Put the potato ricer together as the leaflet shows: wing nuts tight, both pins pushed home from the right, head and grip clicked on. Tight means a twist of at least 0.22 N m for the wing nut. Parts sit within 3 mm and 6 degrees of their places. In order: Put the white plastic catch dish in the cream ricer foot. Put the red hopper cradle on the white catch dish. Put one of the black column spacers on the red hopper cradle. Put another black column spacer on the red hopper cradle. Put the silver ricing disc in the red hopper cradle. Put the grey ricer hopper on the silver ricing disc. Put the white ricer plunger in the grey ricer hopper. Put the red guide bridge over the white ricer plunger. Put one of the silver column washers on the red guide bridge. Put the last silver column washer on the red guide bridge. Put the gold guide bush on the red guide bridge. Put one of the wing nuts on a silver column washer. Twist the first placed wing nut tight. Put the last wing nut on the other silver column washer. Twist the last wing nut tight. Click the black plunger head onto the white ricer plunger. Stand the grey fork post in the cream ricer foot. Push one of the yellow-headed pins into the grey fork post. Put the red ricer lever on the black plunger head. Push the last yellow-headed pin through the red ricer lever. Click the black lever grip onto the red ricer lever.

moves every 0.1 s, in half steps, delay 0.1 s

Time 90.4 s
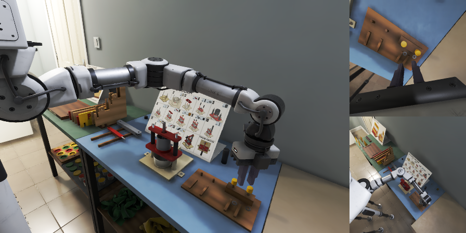C522 R556596344500600501599500513021e481524396

R527556483e519530474
R512538494
R503518500
hold
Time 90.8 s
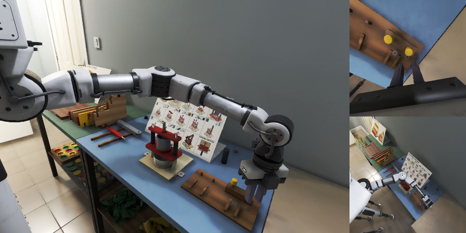C522 R561606341500600501599500513021e486531389

hold
hold
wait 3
R500512500
R500524500
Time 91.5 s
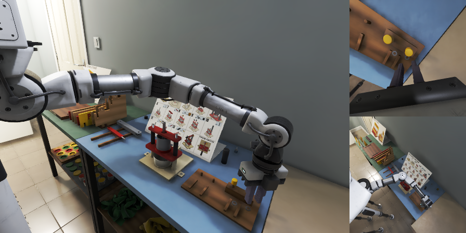C522 R561607341500600501599500513021e486532389

R500534500
R500538500
R498536499
R498528499
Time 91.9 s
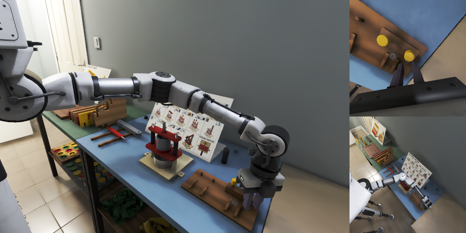C522 R561615341500600501599500513021e487536388

R500516500
hold
hold
R500500500500498500479
Re500492500
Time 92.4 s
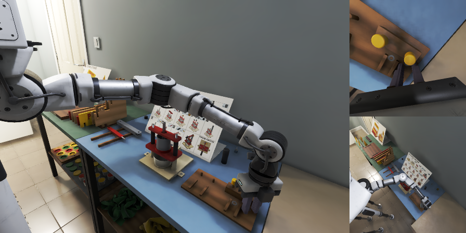C522 R561617341500600501599500513021e487537388

R500500500500500500500
hold
hold
hold
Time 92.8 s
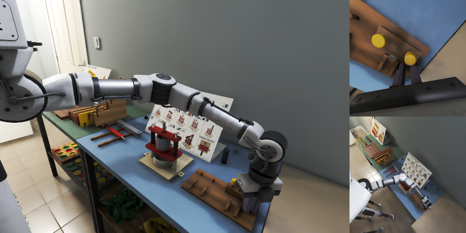C522 R561617341500600501599500513014e487536388

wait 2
R502488501
R500472500
R499450502
R491436506
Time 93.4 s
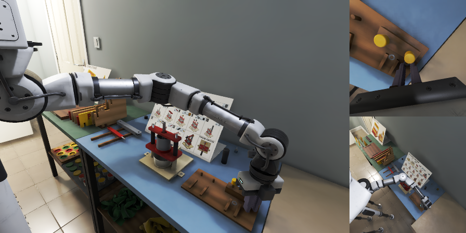C522 R561613341500600501599500513014e486534389

R470430521e474456536
R446432537e453450558
R429438550e441456568
R423444555e434462568
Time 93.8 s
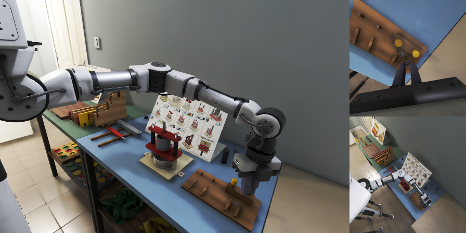C522 R555600345501600501599499513014e481527396

R422448557e429464565
R420450556e421462561
R419452558e417464556
R419452558e413468553
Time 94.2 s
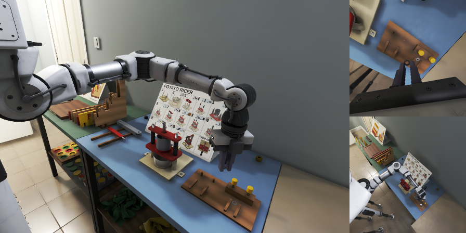C522 R536587358501600500599499513014e461517413

R419454558e413472546
R419454558e409472541
R416456558e403472536
R416458558e402478530
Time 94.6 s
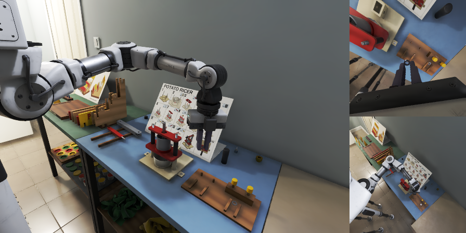C522 R519577370501600500599499513014e442511422

R423468555e405488525
R432480550e413490518
R455502532e445502512
R479516515e479508505
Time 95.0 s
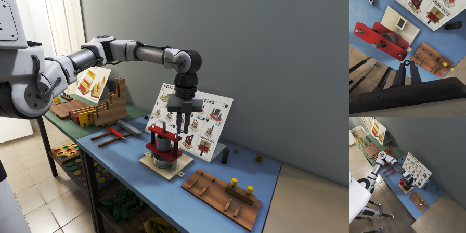C522 R504571381501600500599499514014e424509426

R495516504
hold
hold
hold
hold
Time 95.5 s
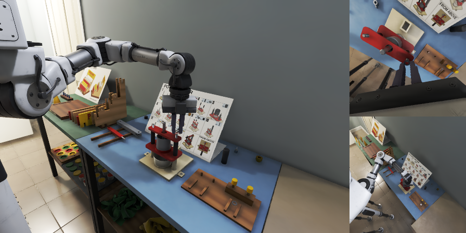C522 R503574382500600500599500514014e424510426

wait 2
R501508498
R501514498
R501516498
R500514500
R500514500
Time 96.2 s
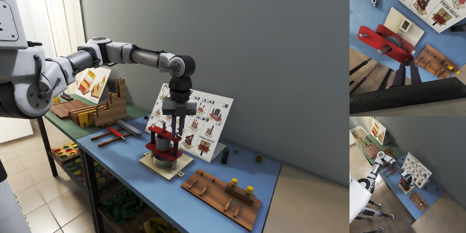C522 R503577382500600500599500514014e424511426

R500514500
R500514500499500502500
R500512500
hold
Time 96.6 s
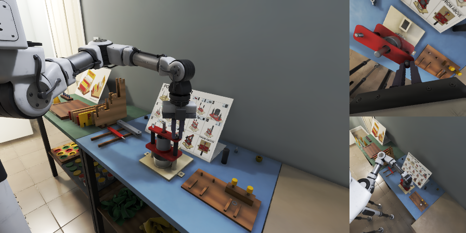C522 R503579382500600500599500514014e425513427

hold
hold
R500500500500500500510
R500500500500500500509
hold
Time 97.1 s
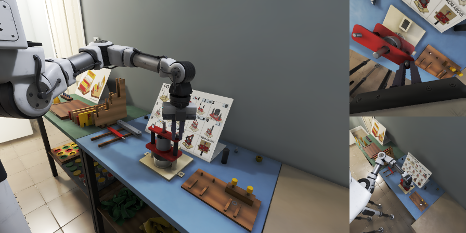C522 R503580381500600500599500514014e425513427

hold
hold
hold
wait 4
R500488500
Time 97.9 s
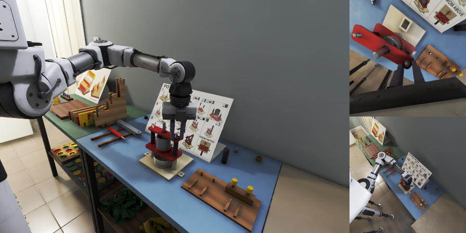C522 R503580381500600500599500514023e425513427

R500474500500502500500
R506460495500518500500
R515456489500538500500e517482493
R535470476500554500500e543490489
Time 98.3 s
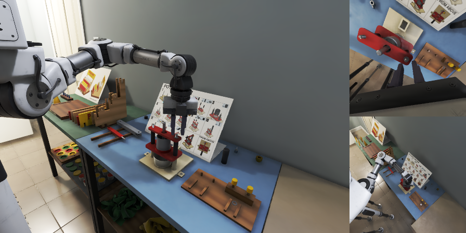C522 R504574381500600500600500505023e425512426

R553488464500564500500
R560504457500566500500
R562512456500566500500
R559518456500566500500e574518477
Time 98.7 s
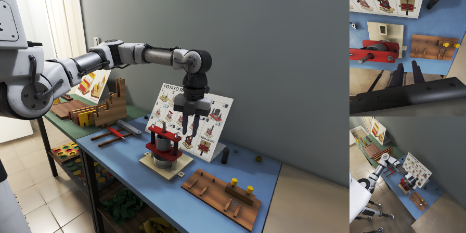C522 R514572373500600500592500460023e437512423

R559520459500566500500
R559522459500564500500
R556526459498564499500
R555528461500566497500e555520471
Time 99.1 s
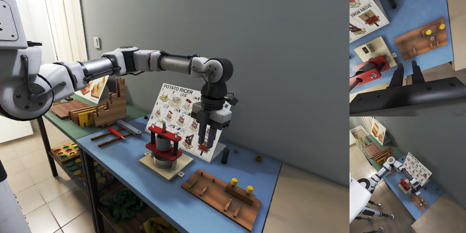C522 R527576364499600500563501422023e453517418

R554530460500566497500
R552532461501566498500
R551538463500566500500
R550542465500566500500e549528463
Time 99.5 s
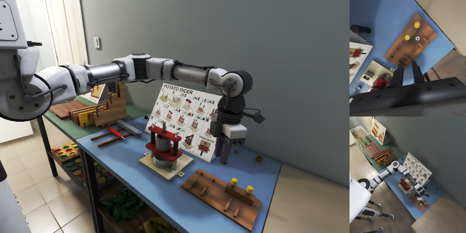C522 R539584355499600500514500401023e467524409

R549548466500564500500e544522463
R545554468500564497500
R540560472500566497500
R530566479500562500500
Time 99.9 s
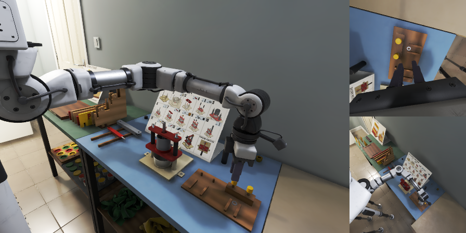C522 R548594349500600500472500404023e474528403

R521564485500554500500e521530478
R510550493500540500500
R502530497500526497500
R500514500500512497500
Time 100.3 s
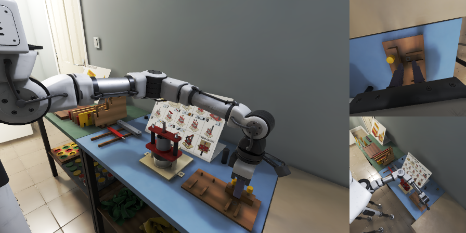C522 R552606347500600500439500420023e479536399

hold
R500500500500500500500
hold
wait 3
R500510500
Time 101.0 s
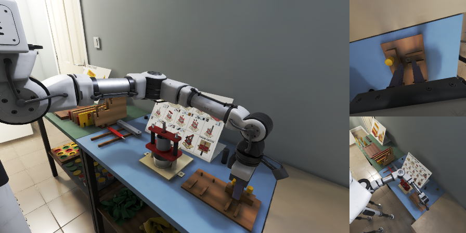C522 R552607347500600500438500421023e479536399

R500522500
R498534499
R498540499499500502500
R500538500
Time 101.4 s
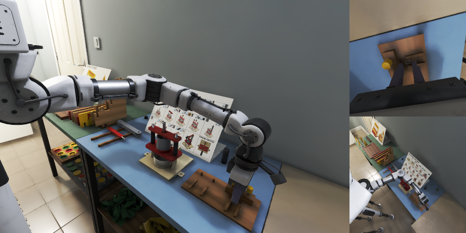C522 R551612346500600500438500421023e479539399

R500528500
R500516500
hold
hold
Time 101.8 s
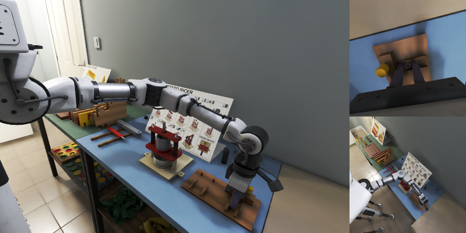C522 R551617346500600500438499421023e479542398

R500502500500500500477
hold
hold
hold
hold
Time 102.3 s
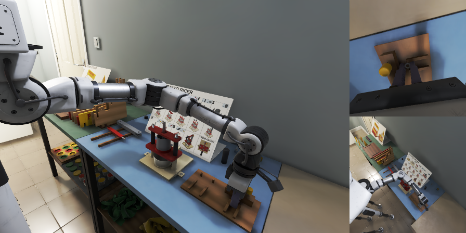C522 R551617346500600500438500421014e479542398

hold
hold
hold
R500490500
R500474500e502478501
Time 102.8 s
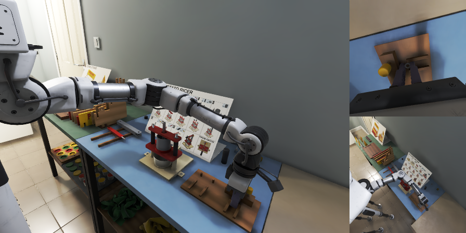C522 R551616346500600500438499421014e479542398

R500456500500496500500
R497446500500490500500
R493442507500478500500
R484442516500468500500
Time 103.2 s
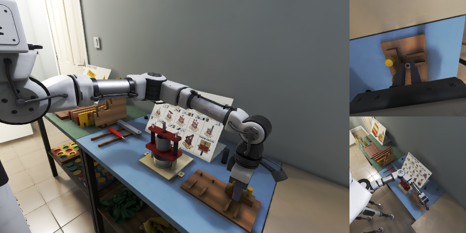C522 R551606347500600500445500417014e478536400

R475444521500464500500
R467446525502462501500e468464531
R462450529502462501500e464466533
R458454531499462502500e461470534
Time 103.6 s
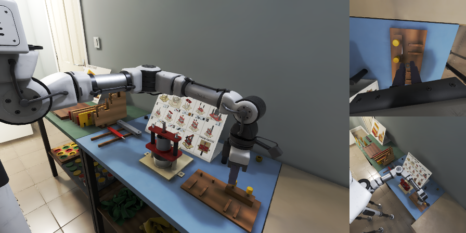C522 R545595351500600500466500406014e474531404

R457458533499462502500
R455460534500464500500
R455462534500464500500
R455464534499462502500
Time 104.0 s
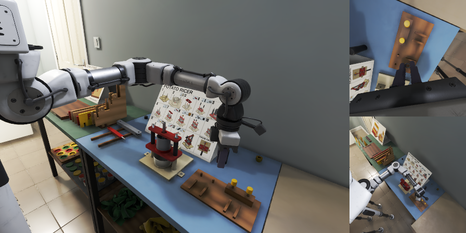C522 R535585359501600500496500400014e462525413

R455466534500462503500e454474526
R455468534502462501500e454470523
R454470536500464500500e448474524
R454470536500464500500
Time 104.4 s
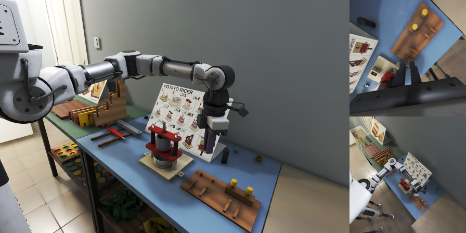C522 R525578367500600500524500403014e451519419

R454470536500462500500
R454472536499462502500
R454474536499462502500
R453476538502464501500
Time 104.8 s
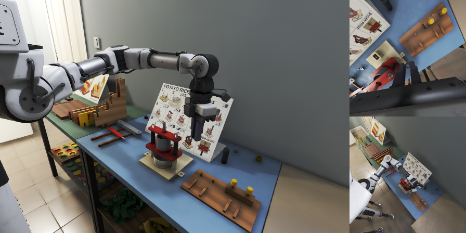C522 R517573373500600499547499412014e443517422

R451478537502464501500e439476513
R451478537500462500500
R451478537500462500500
R450480538500462500500
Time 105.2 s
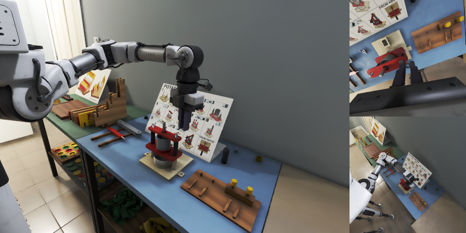C522 R505567382501600500572500430014e426512426

R450484538499464502500
R449486540499464502500e433482501
R449488540500462500500e430482499
R449492540500462500500
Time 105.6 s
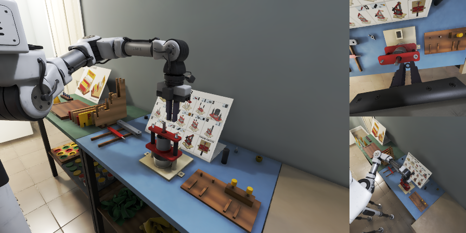C522 R496565389500600500586500449014e415510426

R449498540500462500500
R449504540500464500500
R450514538500464500500
R457524533502464501500
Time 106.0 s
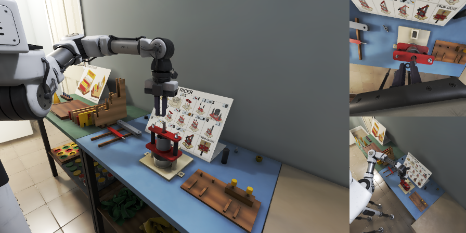C522 R484565399501600500597499478014e397509425

R468536524502464501500
R481540516500468500500e475506497
R491534509498478499500e487504498
R495522504500486500500
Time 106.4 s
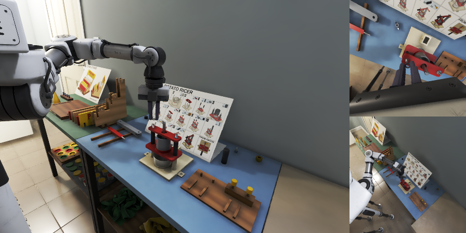C522 R479573403501600500600499500014e391511425

hold
R500504500
hold
hold
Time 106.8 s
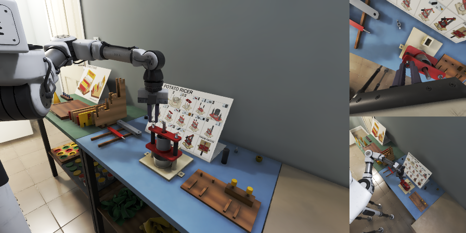C522 R479574403501600500600499503014e391511425

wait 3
R500506500
R501512498
R501514498
R500512500
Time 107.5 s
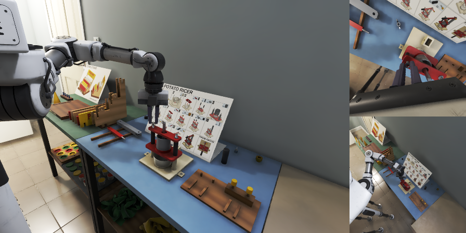C522 R479576402501600500600499503014e391512425

R500514500
R500516500
R500514500
R500510500
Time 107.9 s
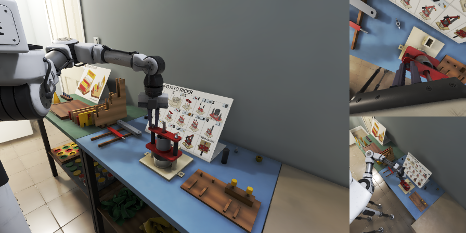C522 R479579402500600500600500503014e392513425

R500506500
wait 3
R500500500500500500510
R500500500500500500509
hold
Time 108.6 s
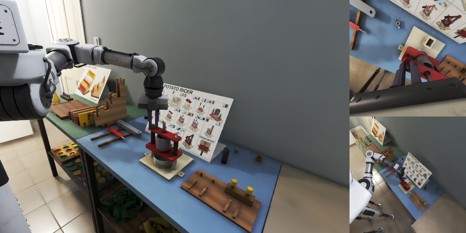C522 R479580402501600500600499503014e392514426

hold
hold
hold
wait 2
R500488500
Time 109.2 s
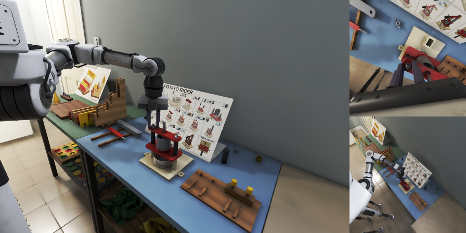C522 R479580402501600500600499503023e392514426

R503472500
R524460500
R554458500500500500519
R584474499e586482508
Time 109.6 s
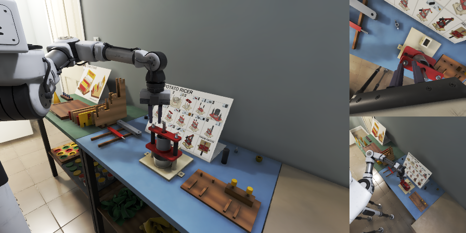C522 R484572402501600500600499503023e397511426

R604494499e607490506
R612508499e615500501
R612514499
R613516497
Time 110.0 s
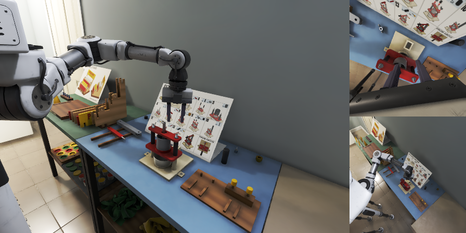C522 R507573402500600500600500503042e420511426

R613520497
R613522500502506497500e601518479
R612524502505514494500e596516473
R612526502509522491500e591520469
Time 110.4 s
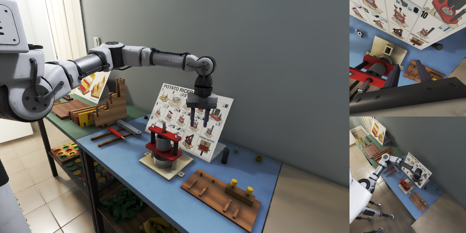C522 R530577402501600501600499498042e442515422

R613528500510526490500e586524466
R614530503514530488500e584524462
R614534503517534487500e580526457
R613536505518536488500e576530453
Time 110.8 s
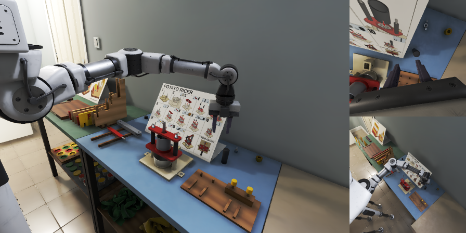C522 R554583402509599509597493477042e460520414

R611538504517536490500e579532446
R611542503517538490500e575534441
R608546504520538490500e574538435
R604552506523538489500e569542431
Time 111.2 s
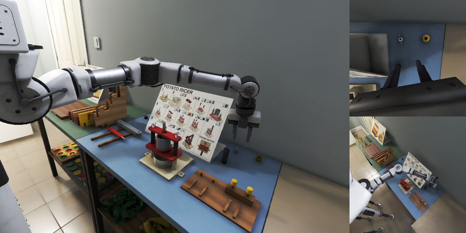C522 R577592403519597517587492451042e476527401

R599560507523538492500
R585568509523534492500
R567570509522530494500
R543556512518524496500
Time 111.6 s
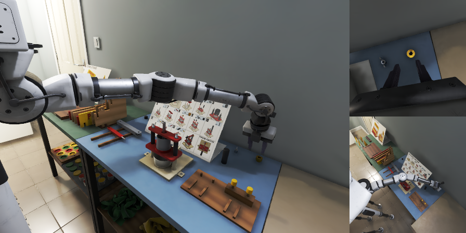C522 R593603404527593525574496432042e487535388

R523540509512516497500
R510520507507508497500
R503508502
hold
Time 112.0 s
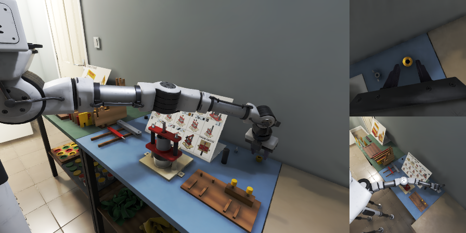C522 R598610406531591529566501425042e491542381

hold
hold
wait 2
R503510502
R507520507
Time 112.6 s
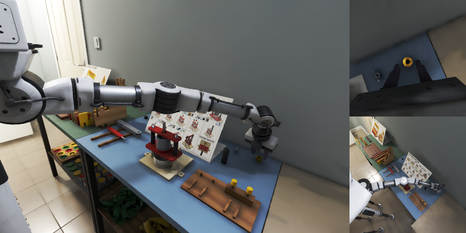C522 R598611406531590529566501425042e491542380

R510526507
R508524506
R505514504
R500504503
